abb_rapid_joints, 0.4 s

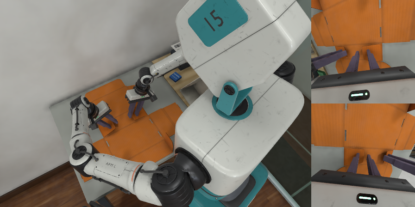R joints 75 13 -110 67 -86 44 -113, 526 15 768, 9 35 -93, 23 90 36, 30. L joints 66 23 -83 51 97 -70 8, 553 129 780, -9 -36 -93, 23 90 -37, 30. Torso joints 404. Base. Camera -67 376 1847, 43 -37 -82, -70 -71 -4
T_ROB_R: MoveAbsJ [75.2,13.0,-109.6,67.2,-86.1,43.6,-113.0], vmax, fine, tool0;
T_ROB_R: g_MoveTo 29.8;
T_ROB_L: MoveAbsJ [65.6,23.0,-83.3,51.0,96.6,-69.5,7.7], vmax, fine, tool0;
T_ROB_L: g_MoveTo 30.2;
Set_torso [403.7];
Set_base [0.0,0.0,0.0];

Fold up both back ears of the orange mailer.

T_ROB_R: MoveAbsJ [73.8,12.5,-109.3,65.5,-85.7,42.7,-114.7], vmax, fine, tool0;
T_ROB_R: g_MoveTo 29.9;
T_ROB_L: MoveAbsJ [63.8,20.1,-82.9,46.0,96.3,-68.3,5.0], vmax, fine, tool0;
T_ROB_L: g_MoveTo 30.1;
Set_torso [402.8];
